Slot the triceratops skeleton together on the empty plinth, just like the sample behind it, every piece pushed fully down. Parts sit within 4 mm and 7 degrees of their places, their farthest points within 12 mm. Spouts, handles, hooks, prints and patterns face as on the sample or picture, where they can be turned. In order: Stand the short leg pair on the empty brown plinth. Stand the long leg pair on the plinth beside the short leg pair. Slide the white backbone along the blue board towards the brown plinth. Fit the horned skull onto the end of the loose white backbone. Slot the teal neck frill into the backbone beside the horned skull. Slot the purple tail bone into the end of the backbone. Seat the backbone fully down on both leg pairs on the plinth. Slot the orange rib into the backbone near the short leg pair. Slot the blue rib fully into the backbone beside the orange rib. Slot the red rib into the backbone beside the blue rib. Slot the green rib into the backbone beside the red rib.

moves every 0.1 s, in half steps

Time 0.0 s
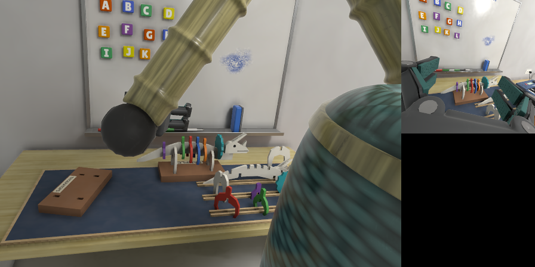C519 R477544420510507599598514489112e541446386

hold
B496500500
B485500501
B471500503
B459500504
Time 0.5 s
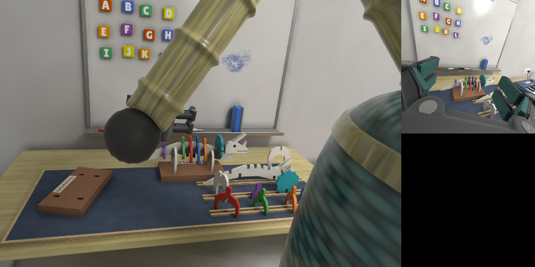C519 R481544412510507599598514489112e544446380

B450500504
B444500505
B441500506
B443500505
B449500504
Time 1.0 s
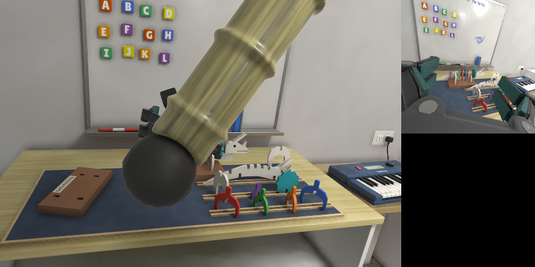C519 R494544384508507599599514491112e558446354

B458500504
B470500503
B484500502
hold
hold
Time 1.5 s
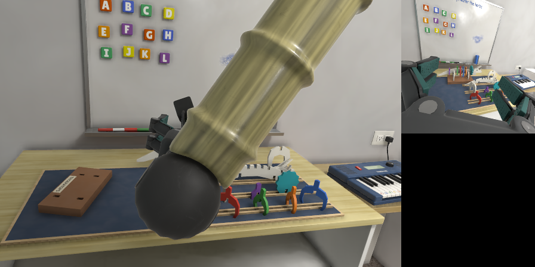C519 R499544374507507600599514492112e564446342

hold
hold
R513500518496496500460
R525504541492492498460
R539514562483486498460
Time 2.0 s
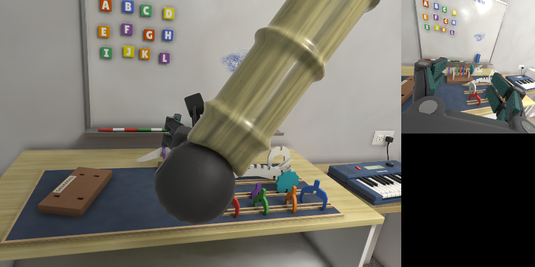C519 R502545380503512599599513496080e569445346

R539524574477480496460
R538530580473476495460
R536532581472474494476
R536532581471474491500
R538532580471474491500
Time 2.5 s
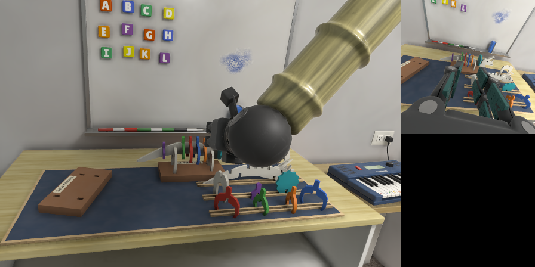C519 R513553402483537591598508515032e600446370

R538536580472474489500
R536538581472474489500e627534560
R531540581473476487500
R530542578474476486500
R530548575474476486500
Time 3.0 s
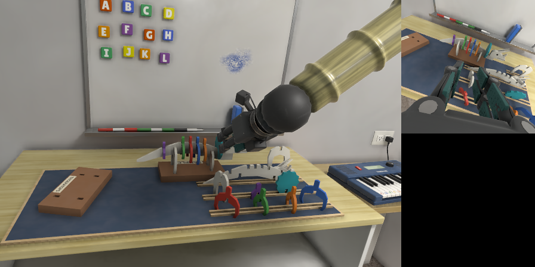C519 R522565424469561573593503537032e632456386

R526552573476476485500
R518558567479478484500
R511562556481480485500
R503556540487486491500
R500544525493494496500
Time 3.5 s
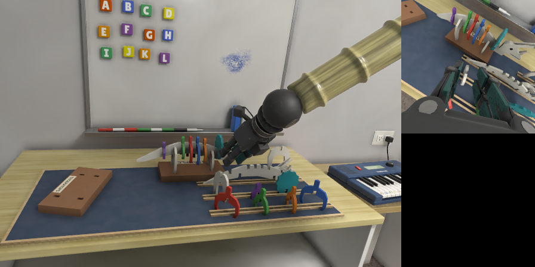C519 R525581440466576555585500552032e640465394

R499522511
hold
R499498497501500498500
hold
hold
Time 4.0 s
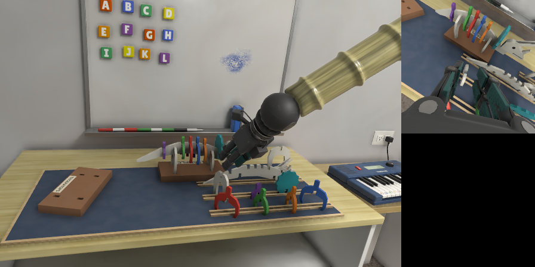C519 R525582440467577555585500552032e639466395

R494518506499500502500
R491536513
R487554520
R485560519
R487560516
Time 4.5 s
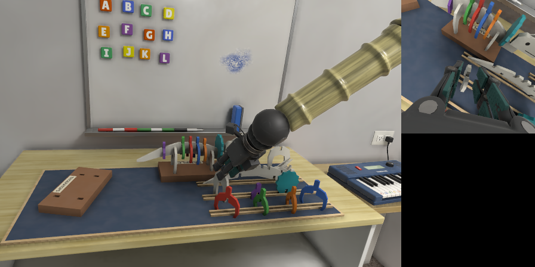C519 R522595444466577555585501552032e634474402

R490554515
R492544514
R493530508
R496514503
hold
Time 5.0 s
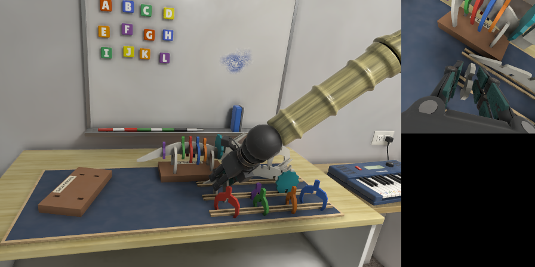C519 R521604447466577555585501552032e630481407

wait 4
R498498499
hold
hold
hold
R500500500500498500468
hold
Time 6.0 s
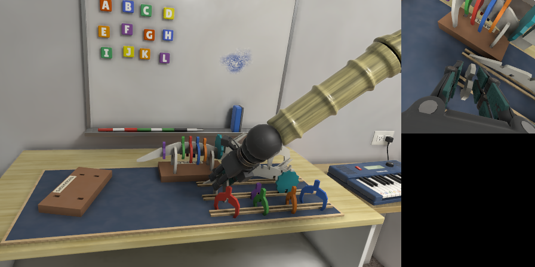C519 R520603447466577555585501553032e630481407

hold
hold
hold
hold
R500486500
R498466499e505472482
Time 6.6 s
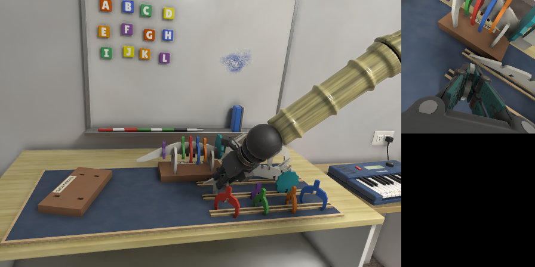C519 R520602447466576554585501553008e631481407

R479454500500498500500e487466477
R446456503500492500500e462472482
R417466507500484500500e442480485
R402472508500478500500
R395476509500472500500
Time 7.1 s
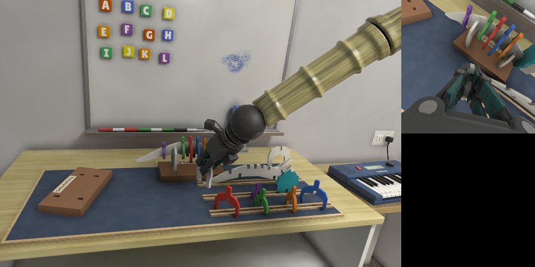C519 R504592449460577550579501562008e620474402

R393476508502470501500
R391480509502468501500
R391480509501468503500
R391482509499470502500
R392484510500470500500
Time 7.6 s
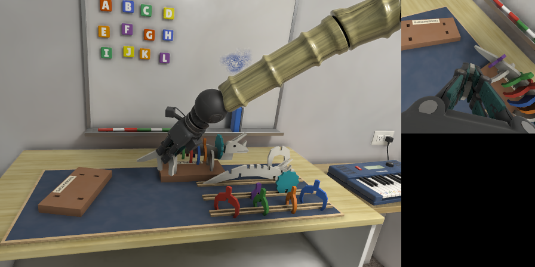C519 R475586451448577537558500581008e601477401

R392486510502468501500
R392488510501470503500
R391490509501470503500
R391494509501468503500
R392500510501470503500
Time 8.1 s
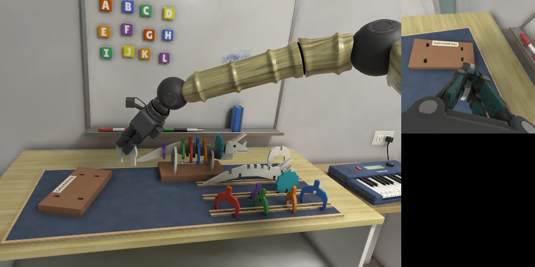C519 R445583454439577521532500595008e590504413

R394506511501470503500
R398518508501472503500
R405534507501474503500
R428546506502480501500
R458550502502490501500
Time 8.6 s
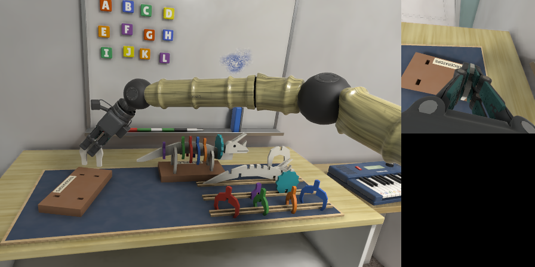C519 R419589456436576504507500600008e567532411

R482536499
hold
R502502501500498500500
hold
R500502500
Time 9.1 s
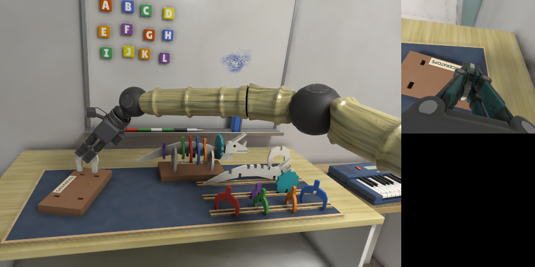C519 R416594457435576504505500600008e564536410

hold
hold
R504500505498502499500
R507502508
R505502507
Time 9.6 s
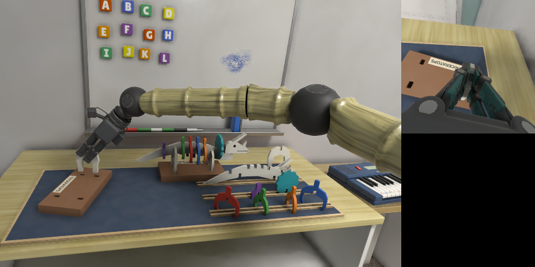C519 R417594457435576503506501600008e564537410

R501504503
R500506500
R501508498
R500508500
R500510500
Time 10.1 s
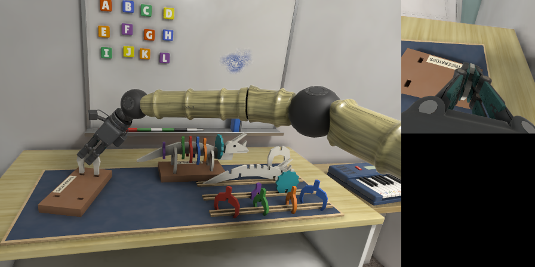C519 R417596458435576503506501600008e564538410

R499518497
R501522498
R500524500
R500528500
R500532500
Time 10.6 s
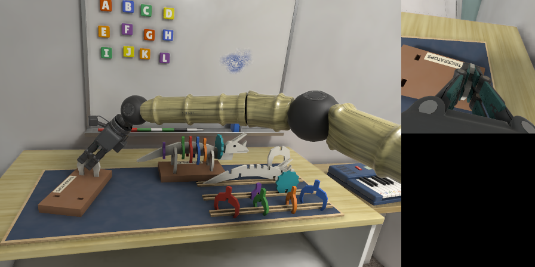C519 R417600458435576504506501600008e564541411

R500532500
hold
hold
R500512500500500496500e493494496
R500500500e494484494
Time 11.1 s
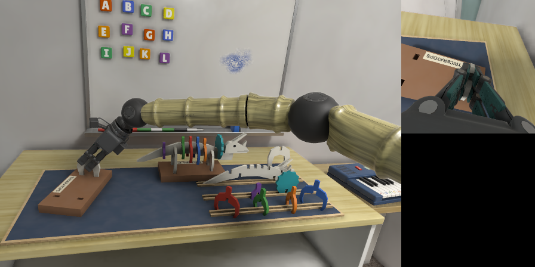C519 R417601458434575504506500600008e565541411

R500496500
hold
hold
hold
R503496499500500500525
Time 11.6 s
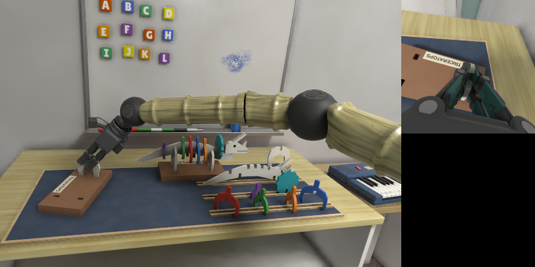C519 R417601458435576504506500600008e564540410

hold
hold
hold
R503490499
R513468500
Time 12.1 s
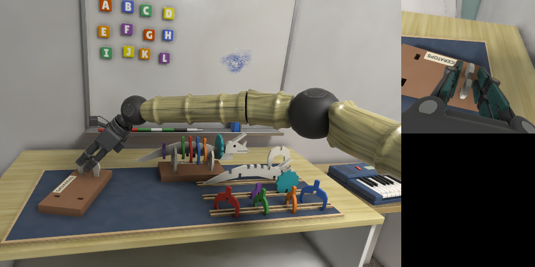C519 R418599458435576504506500600033e564539411

R529442502
R544424503498498499500
R558418507498496499500
R568420510500494500500
R576426514500494500500
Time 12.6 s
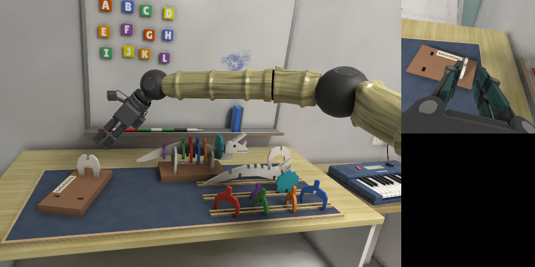C519 R433579460435576503504500600033e579526416

R582436517498494499500
R587446520498494499500
R593452526
R597460528500494500500e590480515
R598466529500494500500
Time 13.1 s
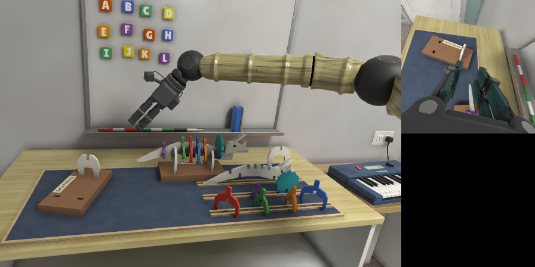C519 R458565466435576500499500600033e604518421

R599474527498494499500
R600478529498494499500
R602482530498494499500
R604488531498494499500
R603492533500494500500
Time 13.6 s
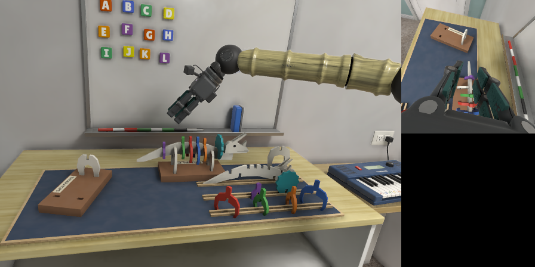C519 R486560474435576496494500600033e628519423

R603494533500494500500
R601498532498494499500
R601500532499494497500
R599502531501494498500
R601502532500494500500
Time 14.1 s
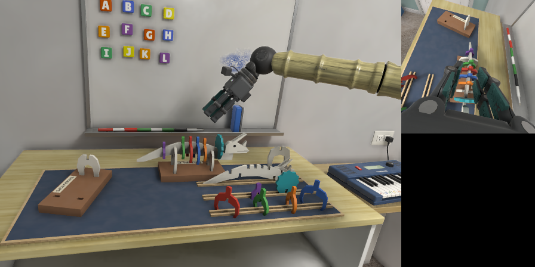C519 R512560482436576494490500599033e650523422

R601504532498494499500
R600506534498494499500
R600506534500496500500
R601506532500496500500
R599508531500494500500
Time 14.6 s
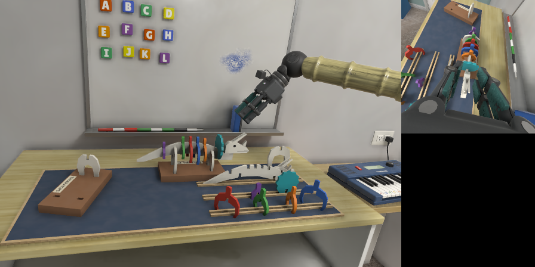C519 R540561491436576490485500599033e667528419

R599510531500494500500
R597512530499494497500
R601514532499494497500
R598518533500496500500
R598522533500496500500
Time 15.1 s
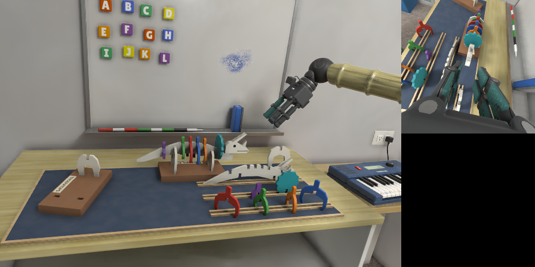C519 R571566501436576487480500598033e679533415

R591530529500496500500
R583542527501496498500
R562546520
R530544512
R508534502
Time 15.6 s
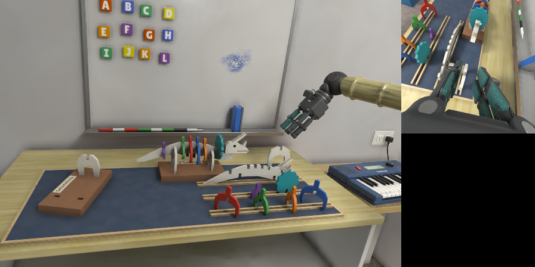C519 R587578507437576485477500597033e685538413

hold
R497500496500500500500
R498496499
hold
R496510498
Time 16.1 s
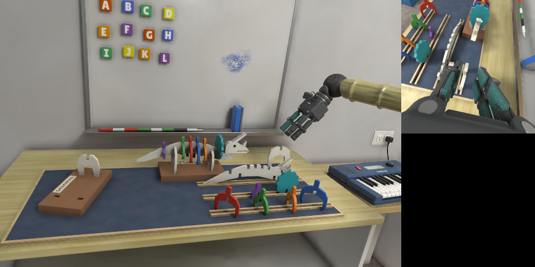C519 R587579507437576485478500597033e685539413

R490526493500498500500
R484544491
R481556492501498498500
R481560492
R481554492
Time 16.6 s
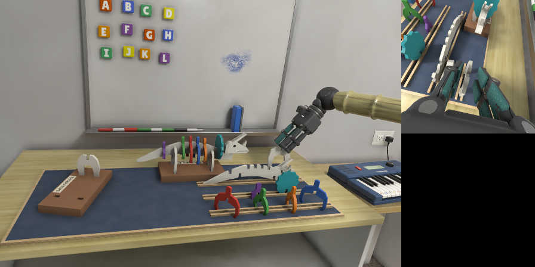C519 R584591505437576485476500597033e684542414

R483546493
R485534494
R489522496
hold
R500500500
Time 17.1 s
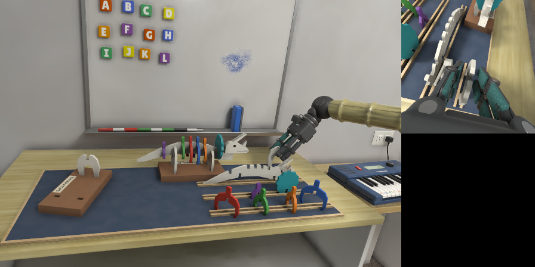C519 R580599504437576485476500597033e683545414

hold
hold
R499498497500500500467
hold
hold
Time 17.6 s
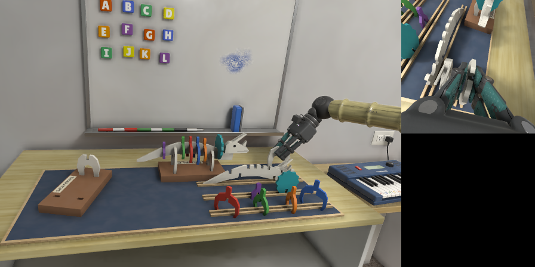C519 R581599504437576485476500597008e683545414

hold
hold
hold
R498486499
R498464499
R496434498
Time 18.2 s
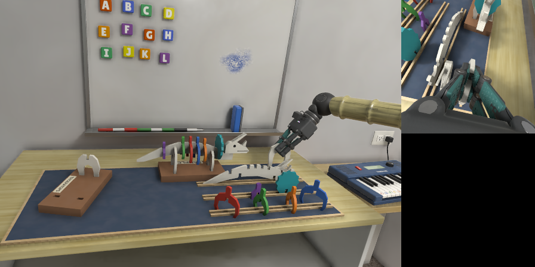C519 R580594504437576485476500597008e683544414

R493410496
R486398492500502500500
R474394488
R462400482500504500500
R450410475500506500500
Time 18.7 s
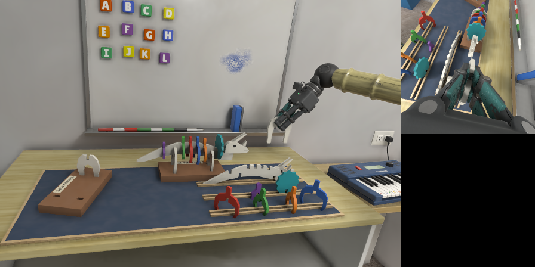C519 R575570502437576486478500598008e682534414

R438420468
R424434463500504500500
R413454459500506500500
R407470454
R403482452500504500500
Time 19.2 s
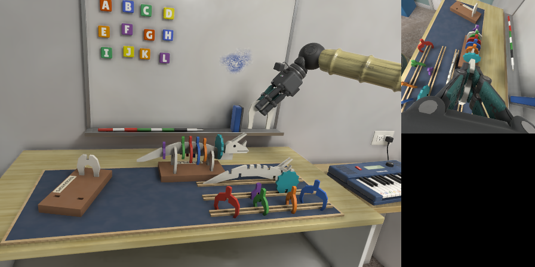C519 R552554490437577489483500599008e675526416

R405492453500506500500
R403502452
R405510453501504503500
R403516452499506502500
R406516451500506500500
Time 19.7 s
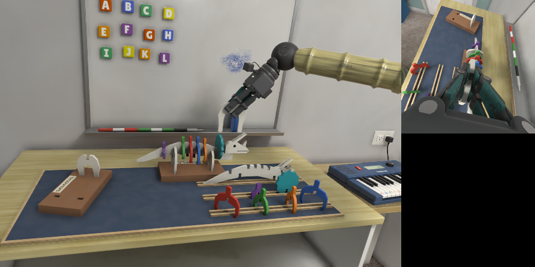C519 R525556478436576492488500599008e664522419

R404516450500504500500
R405514453502504501500
R405514453500506500500
R407514454500506500500
R405514453
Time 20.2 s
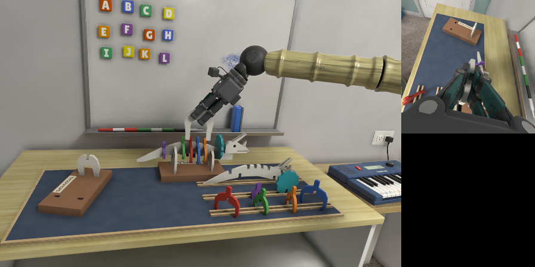C519 R499560465436577495492500600008e647518422

R403514452502504501500
R403516452502506501500
R406516451500506500500
R408514452500506500500
R407514454
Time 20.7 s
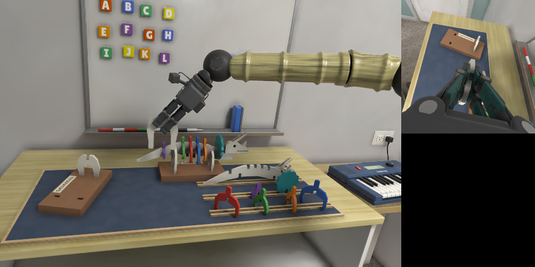C519 R475564453436577498497500600008e626514422

R405514453501504503500
R405516453499506502500
R405516453500506500500
R407518454502506501500
R407522454502506501500
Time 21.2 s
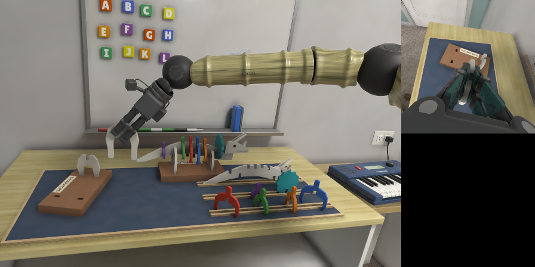C519 R446569439436576501502500600008e602512419

R407524454e405492473
R409530455500504500500e409498471
R410536456502506501500
R419546460502506501500
R429556463
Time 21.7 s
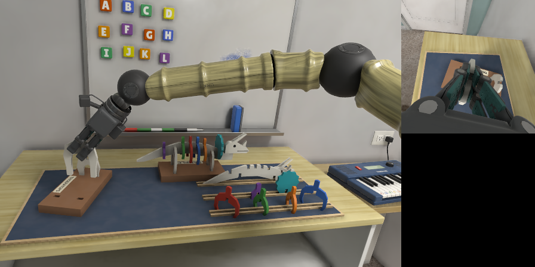C519 R421580428436577503506500600008e577514411

R446558473
R471552486
R491534495
R498514499
hold
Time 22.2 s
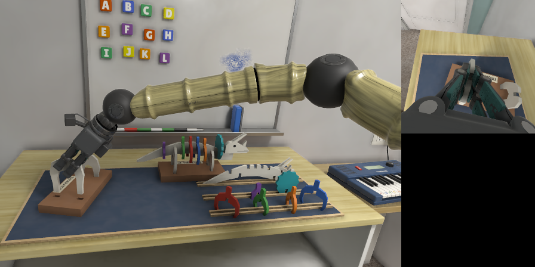C519 R415590425436576504506500600008e568520409

hold
hold
R500502500
R498504499498502499500
R499506497
R501508498
